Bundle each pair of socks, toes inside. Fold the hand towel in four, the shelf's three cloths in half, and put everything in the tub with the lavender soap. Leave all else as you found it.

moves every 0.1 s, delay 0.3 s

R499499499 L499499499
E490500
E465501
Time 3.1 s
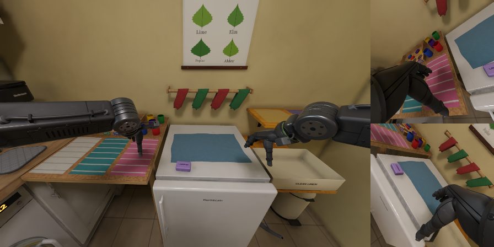C528 R566576335500600500467500595081t513490603i518589604m503590605r489590602l476588586e616521251 L457577346500600500533500405081t513510603i518411604m503410605r489410602l476412586e412523270 E481528

E430501
R500499498 L500500498 E399501
E383502
E387502
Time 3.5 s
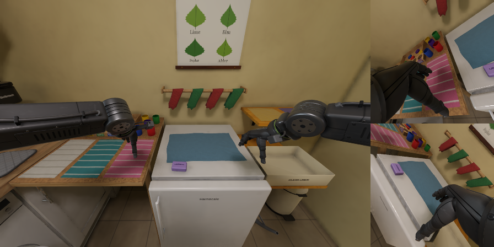C528 R559576339500600500461500592081t513490603i518589604m503590605r489590602l476588586e614521260 L449576343500600500539500408081t513510603i518411604m503410605r489410602l476412586e409523264 E477528

E410501
hold
hold
hold
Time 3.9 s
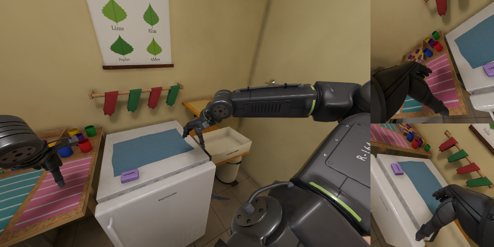C529 R498575353500600500421500562081t513490603i518589604m503590605r489590602l476588586e585521310 L400576303500600500579500438081t513510603i518411604m503410605r489410602l476412586e403523214 E448529

hold
hold
hold
hold
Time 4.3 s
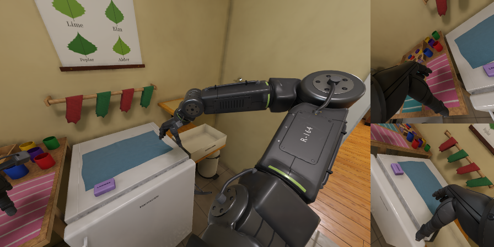C529 R486576352500600500416500554081t513490603i518589604m503590605r489590602l476588586e577521317 L393576294500600500584500446081t513510603i518411604m503410605r489410602l476412586e405523206 E443529

E502501
E517502
E542503
E573505
E604506
E631508
E651509
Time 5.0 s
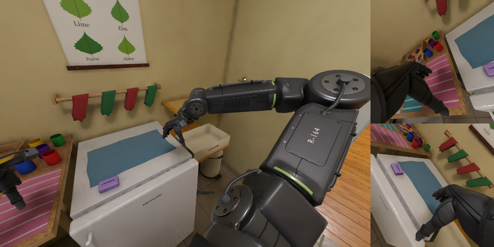C529 R493575353500600500419500559081t513490603i518589604m503590605r489590602l476588586e582521313 L397576300500600500581500441081t513510603i518411604m503410605r489410602l476412586e404523211 E446529

E663510
E667511
E662511
E649510
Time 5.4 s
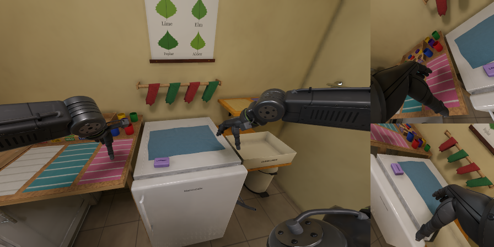C531 R553575342500600500456500590081t513490603i518589604m503590605r489590602l476588586e612520265 L443576341500600500544500410081t513510603i518411604m503410605r489410602l476412586e407522259 E474531

E628508
E600506
E567504
hold
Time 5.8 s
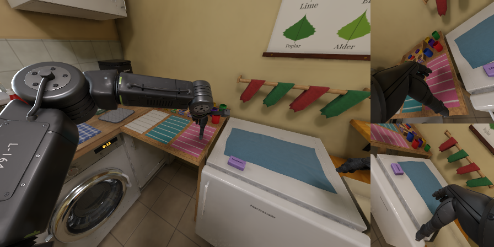C533 R614574284500600500523500597081t513490603i518589604m503590605r489590602l476588586e611519187 L528575352500600500477500403081t513510603i518411604m503410605r489410602l476412586e449521312 E513533

hold
hold
hold
hold
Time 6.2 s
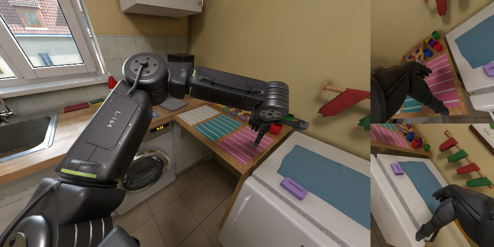C534 R626573242500600500555500583081t513490603i518589604m503590605r489590602l476588586e590519152 L569574336500600500445500417081t513510603i518411604m503410605r489410602l476412586e481521325 E533534

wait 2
E491499
E467497
E434494
E405492
E390491
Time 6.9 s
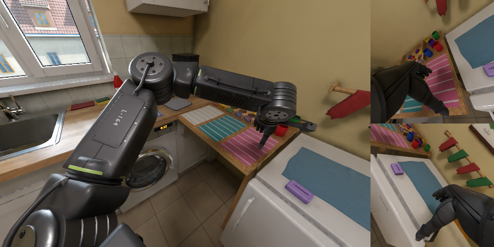C534 R626573242500600500555500583081t513490603i518589604m503590605r489590602l476588586e590519152 L570574336500600500445500417081t513510603i518411604m503410605r489410602l476412586e481521325 E534534

E396492
E422494
hold
hold
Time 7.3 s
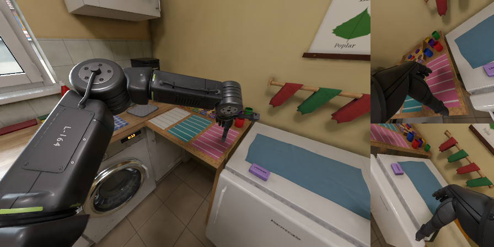C533 R616574279500600500527500596081t513490603i518589604m503590605r489590602l476588586e610519182 L533575351500600500473500404081t513510603i518411604m503410605r489410602l476412586e452521314 E516533

hold
hold
hold
hold
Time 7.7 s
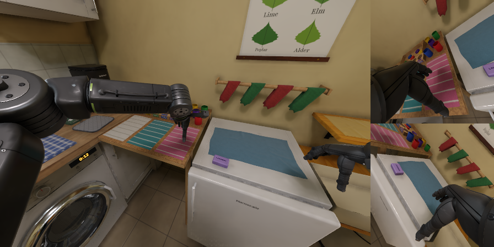C532 R599574308500600500501500600081t513490603i518589604m503590605r489590602l476588586e618520212 L500575355500600500499500400081t513510603i518411604m503410605r489410602l476412586e431522298 E500532

hold
B501498498
B505491494
B510481487
B515470480
B520461474
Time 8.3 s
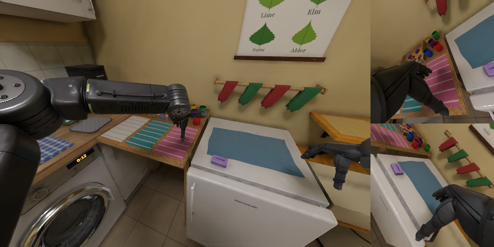C532 R598574308500600500500500600081t513490603i518589604m503590605r489590602l476588586e618520213 L499575355500600500500500400081t513510603i518411604m503410605r489410602l476412586e431522298 E500532

B524453469
B527446464
B529441461
B530439459
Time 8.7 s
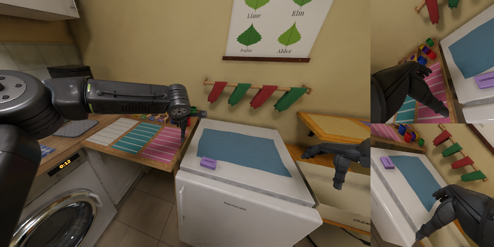C532 R598574309500600500500500600081t513490603i518589604m503590605r489590602l476588586e621520214 L499575355500600500500500400081t513510603i518411604m503410605r489410602l476412586e435522300 E500532

B530438459
B530438459
B529441460
B527446463
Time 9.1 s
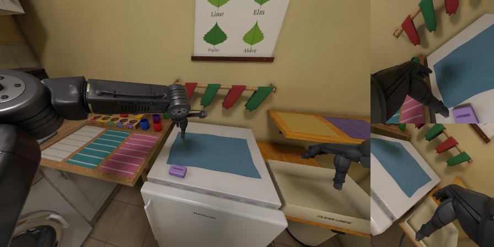C532 R598574308500600500500500600081t513490603i518589604m503590605r489590602l476588586e618520213 L499575355500600500500500400081t513510603i518411604m503410605r489410602l476412586e431522297 E500532

B524452468
B521459473
B516468479
B511478485
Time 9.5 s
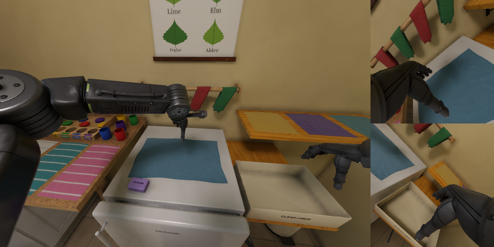C532 R598575308499600500500500600081t513490603i518589604m503590605r489590602l476588586e617520212 L499575354499600500500500400081t513510603i518411604m503410605r489410602l476412586e430521297 E500532

B506489492
hold
hold
hold
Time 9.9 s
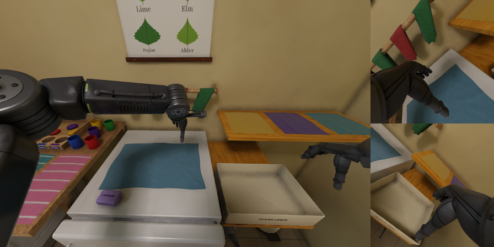C532 R597575308499600500500500600081t513490603i518589604m503590605r489590602l476588586e616519212 L498575354499600500500500400081t513510603i518411604m503410605r489410602l476412586e429521297 E500532

hold
hold
hold
hold
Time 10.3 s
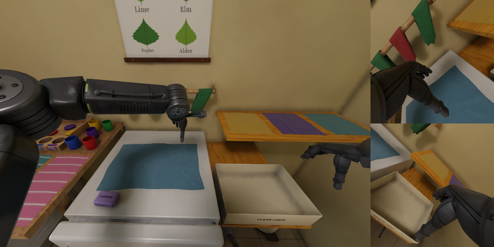C532 R598574308500600500500500600081t513490603i518589604m503590605r489590602l476588586e618520213 L499575355500600500500500400081t513510603i518411604m503410605r489410602l476412586e431522298 E500532

hold
hold
hold
hold
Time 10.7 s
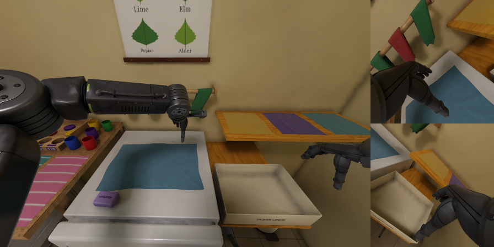C532 R598574308500600500500500600081t513490603i518589604m503590605r489590602l476588586e618520213 L499575355500600500500500400081t513510603i518411604m503410605r489410602l476412586e431522297 E500532

R499496499 L499497499
R499489499e500491501 L499490499e500491500
R499480499e500482501 L498480499e500482500
R499472499e500475501 L499471499e500474500
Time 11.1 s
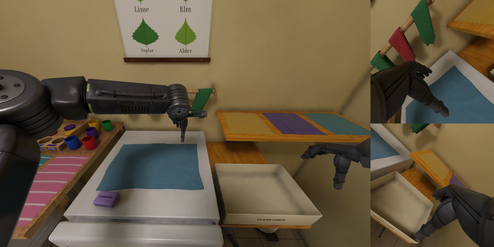C532 R598574308500600500500500600081t513490603i518589604m503590605r489590602l476588586e618520213 L499575355500600500500500400081t513510603i518411604m503410605r489410602l476412586e431522297 E500532

R499468498e500473501 L499468498e500472500
R499469498e501473501 L499469498e501473500
R499473499e501473501 L499474499e501474501
R499482499e501477503 L499482499e501479502
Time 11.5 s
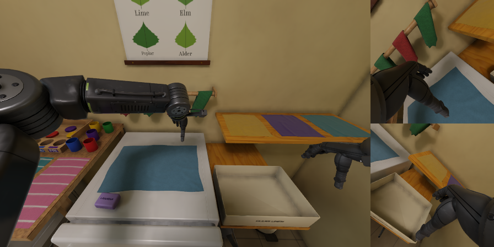C532 R598573308500600500500500600081t513490603i518589604m503590605r489590602l476588586e618519213 L499574355500600500500500400081t513510603i518411604m503410605r489410602l476412586e431521297 E500532

hold
hold
R499499499
hold
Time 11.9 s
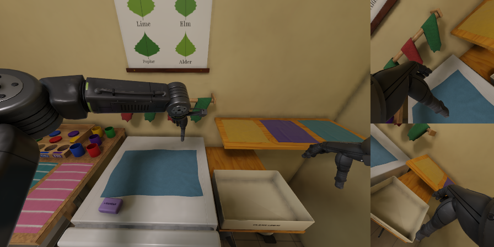C532 R598573308500600500500500600081t513490603i518589604m503590605r489590602l476588586e618520213 L499574355500600500500500400081t513510603i518411604m503410605r489410602l476412586e431521297 E500532

hold
L488499503503497494500t500497501i500502501m500501500r500502500l500501501
L478500507506495487500t500488503i500506502m500504501r500504500l500502501
L469500510509493482500t500497501i500501500m500501500r500503500
L467501511510492481500t500485503i500508502m500506500r500503500l500503501
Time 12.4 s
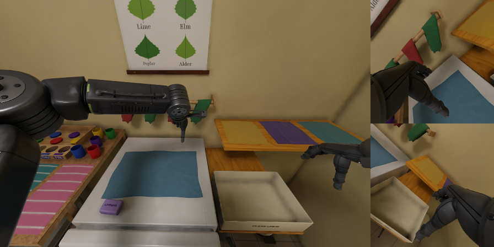C532 R598574308500600500500500600081t513490603i518589604m503590605r489590602l476588586e618520213 L499575355500600500500500400081t513510603i518411604m503410605r489410602l476412586e431522297 E500532

L468501511510492481500t500502499i500500499m500501499l500499500
L469501511509492481500t500498500i500499500r500503500l500502502e462516487
L470502511509492481500t500487501i500503501m500503501r500503500
L470502510509492481500t500501499i500498499m500505500r500504500l500501501
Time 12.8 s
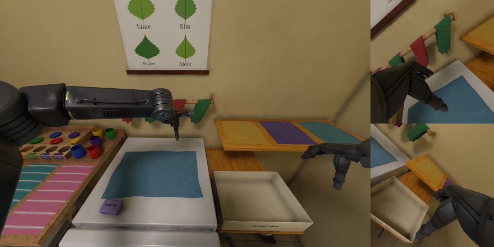C532 R598574308500600500500500600081t513490603i518589604m503590605r489590602l476588586e618520213 L492575358516598509507508401075t513503605i518417606m503413606r490414602l476415587e419525295 E500532

L470503510510492481500l500502501
L470504510510492481500t500506498i500498498m500504500r500503500l500502501
L471504510510492480500i500501499
L471504510510492480500t500498499i500503499m500503500r500504500l500503502
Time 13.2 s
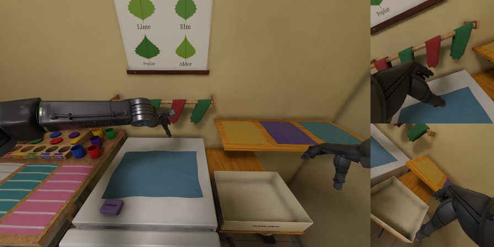C532 R598574308500600500500500600081t513490603i518589604m503590605r489590602l476588586e618520213 L482576363535591521519515403062t513494607i518421607m503417606r490417602l477418589e407531291 E500532

L472505510509492481500t500498500i500501500m500501500r500503500
L472505510510492481500t500487501i500507501m500504500r500504500l500503501e481527487
L473505510509492481500t500498500i500503500m500502500r500502500
L474505510510492481500t500493500i500504500r500503500l500503501
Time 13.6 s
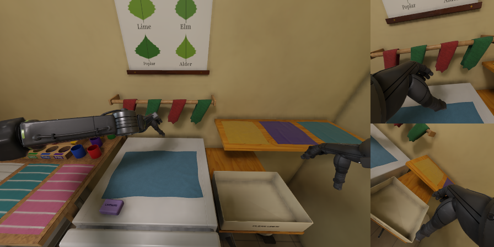C532 R598574308500600500500500600081t513490603i518589604m503590605r489590602l476588586e618520213 L474577367552578535532520407066t513500605i518420605m503421605r490421602l477420590e397541286 E500532

L474506510510492481500t501482498i500509500m500505500
L474506510510492481500t500499500i500503500r500504500l500504501
L475506510510492480500t500495500i500504500
L476506510510492480500t499508500m500503500r500504500
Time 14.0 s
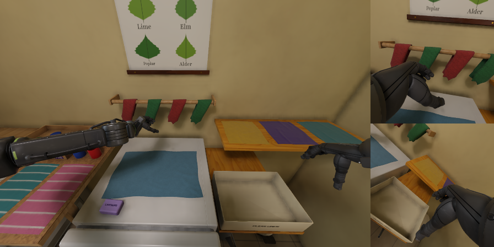C532 R598574308500600500500500600081t513490603i518589604m503590605r489590602l476588586e618520213 L464578372565558549546521414055t513492605i518425606m503424605r490425602l477423591e389553281 E500532

L477507509510492480500l500502500e497537492
L477507510509491481500t500503500i500502500m500503500r500502500l500503500e499540492
L477507509509492481500t500496500i500501500m500501500r500502500e502541493
L478507510508493480500t501486498i500505499m500502499r500503500l500502500e505546492
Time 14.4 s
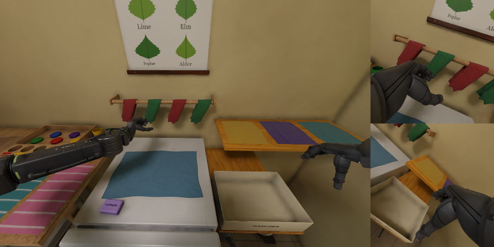C532 R598574308500600500500500600081t513490603i518589604m503590605r489590602l476588586e618520213 L457580375570539560557519420044t513486605i517430606m504429605r490428602l477427592e387561278 E500532

L479507510506495479500t500496500i500502500m500502500e508550490
L478508510503497478500t501489498i500508499m500506499r500502500l500502500e512553489
L477508509502499477500t500507500i500499500m500502500e514551488
L477509508501500477500t500505500i501500500m500501500r500502500l500502500e517548489
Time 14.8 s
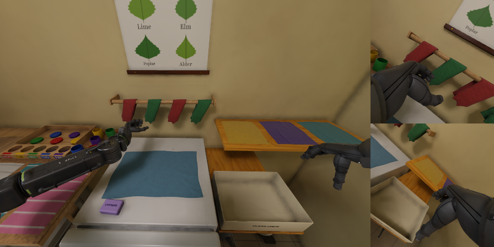C532 R598574308500600500500500600081t513490603i518589604m503590605r489590602l476588586e618520213 L450581379571517569567513427041t513485605i517432605m504431605r490431602l477430592e387574275 E500532

L478509507501500477500i500498501e519544490
L479510507501500477500i500501500m500501500r500502500l500502500e522540492
L480511507501500477500e523536494
L481511507501500477500t500499500m500502500r500502500l500502500e524532496
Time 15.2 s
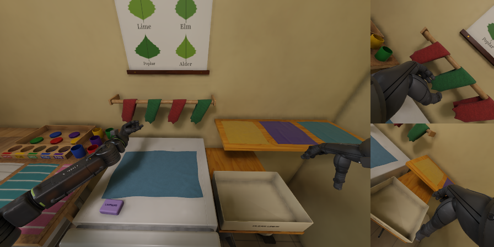C532 R598574308500600500500500600081t513490603i518589604m503590605r489590602l476588586e618520213 L443583383571497570570497428036t513484604i518435605m504435605r490433602l477432592e391590271 E500532

L482512507501500477500t500494500i500503500m500501500
L482512508501500477500t500499500i500501500m500502500r500502500l500502500
L482513508501500477500t500493500i500504500l500501500
L482513508501501477500t501486497i500508498m500505499r500502500l500501500
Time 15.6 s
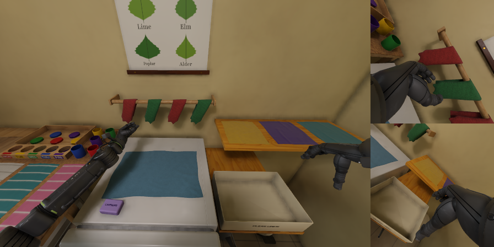C532 R598574308500600500500500600081t513490603i518589604m503590605r489590602l476588586e618520213 L436586386569478569566479428037t513486604i518436605m504436605r490435602l477434592e398603269 E500532

L483512509501501477500t500498500i500501500m500501500l500501500
L483512510501501477500t500493499i500504500m500503500l500502500
L484512511501500477500t499508502i500496501m500500501
L484512512500500477500t499505501i500499500r500502500l500502500
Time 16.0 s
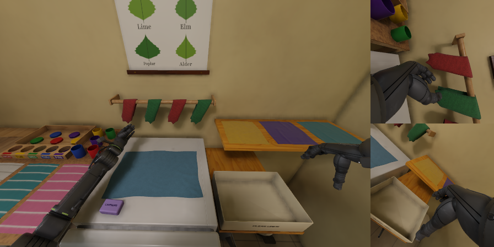C532 R598574308500600500500500600081t513490603i518589604m503590605r489590602l476588586e618520213 L430590389561460569558463427027t513479604i518441605m504438605r490437602l477435592e405610269 E500532

L484511513500500477500
L483510515500500477500t500502500m500501500
L484511518501501477500
L484511522500500477500
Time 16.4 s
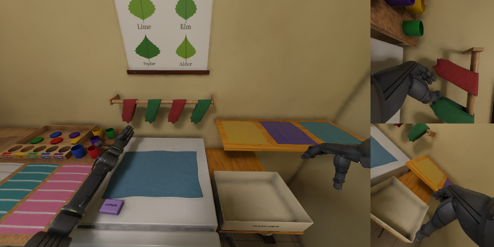C532 R598574308500600500500500600081t513490603i518589604m503590605r489590602l476588586e618520213 L424594393549445567545450426026t513479604i518441605m504440605r490438602l477437592e411613272 E500532

L485511529500500477500
L486510532500500478500
L488505524500499485500
hold
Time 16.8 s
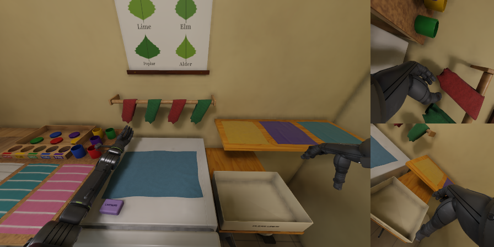C532 R598574308500600500500500600081t513490603i518589604m503590605r489590602l476588586e618520213 L418598399533433567530440425028t512481604i518440605m504440605r490440602l477438592e415610278 E500532

hold
L498499499
hold
hold
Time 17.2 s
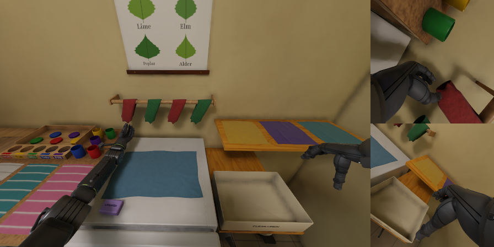C532 R598574308500600500500500600081t513490603i518589604m503590605r489590602l476588586e618520213 L413600407519428566518436425028t512481604i518440605m504441605r490440602l477438592e418601288 E500532

hold
L500495498
L501490497e493498497
L501487496e491499496
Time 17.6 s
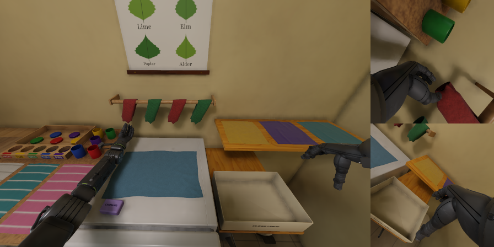C532 R598574308500600500500500600081t513490603i518589604m503590605r489590602l476588586e618520213 L413600408519428567518436426028t512481604i518440605m504441605r490440602l477438592e418600289 E500532

L501487495500501500500
L501488494
L501488493
L500489491500500500500
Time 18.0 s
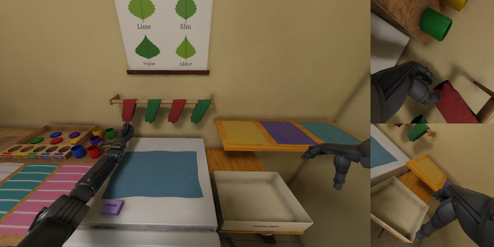C532 R598574308500600500500500600081t513490603i518589604m503590605r489590602l476588586e618520213 L413597407519428567518435426028t512481604i518440605m504441605r490440602l477438592e415600287 E500532

L500489490
L501489491e494505492
L501488494
L502487496
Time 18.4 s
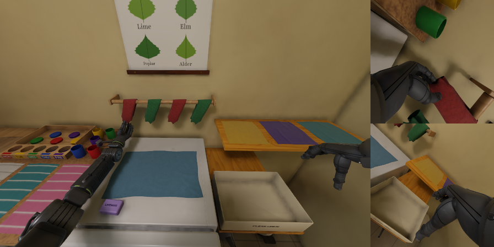C532 R598574308500600500500500600081t513490603i518589604m503590605r489590602l476588586e618520213 L414594405519428567517435426028t512481604i518440605m504441605r490440602l477438592e413603284 E500532

L502487497
hold
L501495498
hold
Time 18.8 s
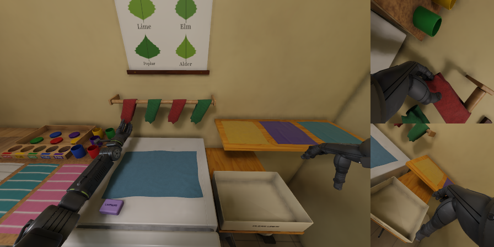C532 R598574308500600500500500600081t513490603i518589604m503590605r489590602l476588586e618520213 L414591404519428567518435426028t512481604i518440605m504441605r490440602l477438592e412603283 E500532

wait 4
L500498498
L500498497
hold
hold
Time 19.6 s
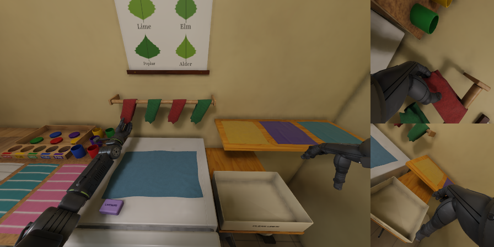C532 R598574308500600500500500600081t513490603i518589604m503590605r489590602l476588586e618520213 L415588403519428567517435426028t512481604i518440605m504441605r490440602l477438592e412604282 E500532

hold
Lt500497500i500501500m500503500r500503500l500503500
Lt500495500i500503500m500505500r500505500l500505500
Lm500505500l500505500
Lt500496500i500503500m500505500r500505500l500505500
